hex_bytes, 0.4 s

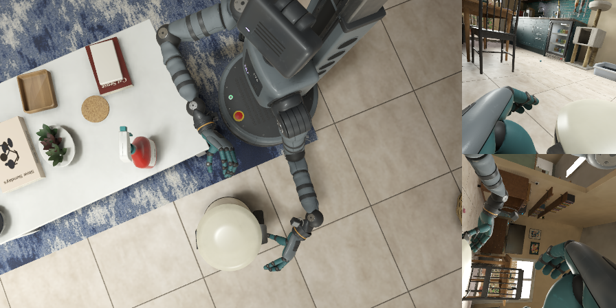R -18 938 11, -11 23 -97, 89 -41 -20, 56, tips 15 11 124, 21 82 125, 4 82 125, -12 83 122, -28 84 110. L 154 1105 -286, -77 61 -18, -1 27 96, 96, tips 14 13 123, 21 -106 124, 4 -106 125, -13 -107 122, -28 -104 102. Camera 1465, 2 100 7, 100 -2 0

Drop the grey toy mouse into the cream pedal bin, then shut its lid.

8008008008008008006A88008008008008008008008008008008008008008008007938258408248377A9000800800800800800800800800800800800800800800800
